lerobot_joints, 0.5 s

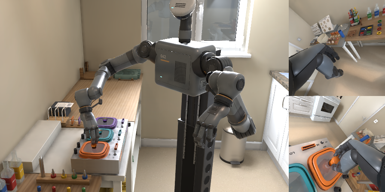R joints 23 61 -39 113 79 -55 -31, 505 -179 1012, -1 -1 -100, 35 94 -1, 24, tips 16 26 123, 25 67 125, 6 67 125, -13 41 63. L joints 6 37 29 130 46 -106 7, 455 436 1239, 0 -1 -100, -100 -1 0, 36, tips 17 -20 124, 26 -73 124, 6 -73 124, -13 -40 67. Torso joints 844. Base. Camera 1254 956 1767, -65 -67 -36, -72 69 1
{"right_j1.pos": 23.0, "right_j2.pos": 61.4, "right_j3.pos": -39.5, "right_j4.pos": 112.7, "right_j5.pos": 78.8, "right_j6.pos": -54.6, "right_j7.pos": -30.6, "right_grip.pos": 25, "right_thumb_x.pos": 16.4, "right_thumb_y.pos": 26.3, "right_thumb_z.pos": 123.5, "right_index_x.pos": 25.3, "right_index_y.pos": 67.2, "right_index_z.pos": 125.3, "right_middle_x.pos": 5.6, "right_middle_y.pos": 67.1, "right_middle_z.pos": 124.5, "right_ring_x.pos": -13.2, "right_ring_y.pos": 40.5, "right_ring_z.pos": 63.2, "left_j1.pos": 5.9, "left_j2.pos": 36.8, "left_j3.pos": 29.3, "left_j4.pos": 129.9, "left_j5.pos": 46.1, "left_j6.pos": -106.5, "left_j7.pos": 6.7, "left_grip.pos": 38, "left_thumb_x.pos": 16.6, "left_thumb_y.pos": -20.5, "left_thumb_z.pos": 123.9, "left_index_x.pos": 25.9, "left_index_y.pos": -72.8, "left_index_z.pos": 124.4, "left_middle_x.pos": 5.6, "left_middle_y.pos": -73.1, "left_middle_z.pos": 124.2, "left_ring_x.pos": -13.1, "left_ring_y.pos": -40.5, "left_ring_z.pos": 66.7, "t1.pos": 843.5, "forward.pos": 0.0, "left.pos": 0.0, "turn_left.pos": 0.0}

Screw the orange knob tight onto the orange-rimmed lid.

{"right_j1.pos": 5.6, "right_j2.pos": 44.1, "right_j3.pos": -35.4, "right_j4.pos": 121.8, "right_j5.pos": 14.7, "right_j6.pos": -67.3, "right_j7.pos": 42.2, "right_grip.pos": 10, "right_thumb_x.pos": 17.3, "right_thumb_y.pos": 29.9, "right_thumb_z.pos": 122.8, "right_index_x.pos": 25.3, "right_index_y.pos": 63.9, "right_index_z.pos": 124.3, "right_middle_x.pos": 5.6, "right_middle_y.pos": 64.5, "right_middle_z.pos": 123.7, "right_ring_x.pos": -13.2, "right_ring_y.pos": 41.5, "right_ring_z.pos": 60.1, "left_j1.pos": 5.9, "left_j2.pos": 36.8, "left_j3.pos": 29.4, "left_j4.pos": 129.8, "left_j5.pos": 46.1, "left_j6.pos": -106.4, "left_j7.pos": 6.6, "left_grip.pos": 38, "left_thumb_x.pos": 16.5, "left_thumb_y.pos": -20.5, "left_thumb_z.pos": 123.9, "left_index_x.pos": 25.9, "left_index_y.pos": -73.1, "left_index_z.pos": 124.4, "left_middle_x.pos": 5.6, "left_middle_y.pos": -73.8, "left_middle_z.pos": 124.3, "left_ring_x.pos": -13.2, "left_ring_y.pos": -40.4, "left_ring_z.pos": 66.8, "t1.pos": 843.2, "forward.pos": 0.0, "left.pos": 0.0, "turn_left.pos": 0.0}
